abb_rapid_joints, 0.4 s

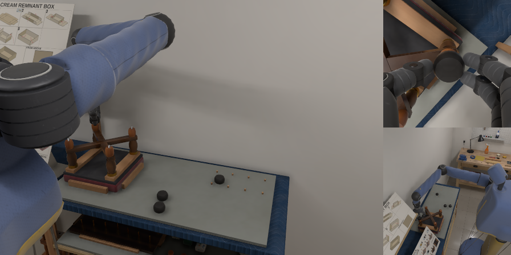R joints 97 4 -102 80 -80 9 134, 793 161 231, 0 1 -100, 84 54 0, 40, tips 0 -32 176, 15 31 178, -15 31 177. Torso joints 844. Base. Camera -352 -666 801, 87 27 -41, 30 -95 1
MoveAbsJ [97.1,3.6,-101.9,80.4,-79.5,8.8,133.9], vmax, fine, tool0;
g_MoveTo 40.3;
Set_thumb [0.0,-31.6,176.4];
Set_index [15.2,31.5,177.8];
Set_middle [-15.2,30.9,177.4];
Set_torso [843.5];
Set_base [0.0,0.0,0.0];

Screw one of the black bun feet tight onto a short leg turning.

MoveAbsJ [99.9,2.9,-106.5,80.8,-75.5,12.5,101.6], vmax, fine, tool0;
g_MoveTo 49.1;
Set_thumb [0.0,-36.9,176.4];
Set_index [15.2,35.5,177.8];
Set_middle [-15.2,34.9,177.4];
